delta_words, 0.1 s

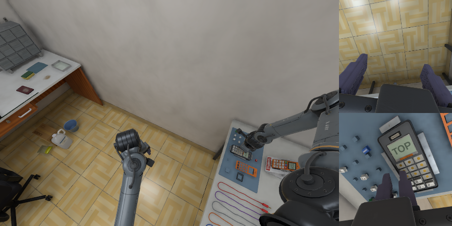R 482 883 353, 14 97 22, -71 25 -65, 15. L -141 655 201, 0 100 0, 74 0 68, 94. Base. Camera 1729, 0 82 58, 100 0 0

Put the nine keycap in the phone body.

R right 17 up 2 away 6 tipaway 4 cw 8 tipleft 2 B500500500
